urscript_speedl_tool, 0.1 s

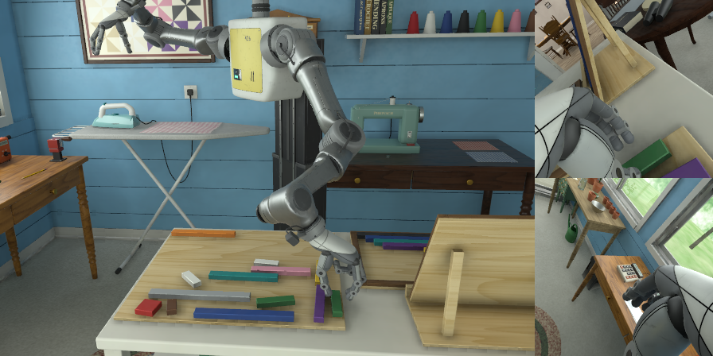R -572 57 1716, 0 100 0, -84 0 -54, 104, tips 9 -10 133, 25 112 135, 7 113 135, -11 113 131. L 152 559 872, 0 100 0, -99 0 10, 29, tips 15 -28 134, 26 -73 135, 7 -73 135, -11 -44 72. Base. Camera 604, -1 31 95, 100 2 0

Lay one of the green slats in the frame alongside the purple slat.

speedl(in_tool([-0.001, -0.003, -0.001, 0.00, 0.00, 0.00]), a=5) # right
rq_move(0) # right
set_thumb([0.000, 0.000, 0.000]) # right
set_index([0.000, 0.000, 0.000]) # right
set_middle([0.000, 0.000, 0.000]) # right
set_ring([0.000, 0.000, 0.000]) # right
speedl(in_tool([0.005, 0.001, 0.001, 0.00, 0.00, 0.00]), a=5) # left
rq_move(184) # left
set_thumb([0.000, 0.000, 0.000]) # left
set_index([0.000, 0.000, 0.000]) # left
set_middle([0.000, 0.000, 0.000]) # left
set_ring([0.000, 0.000, 0.000]) # left
set_base([0.000, 0.000, 0.00])
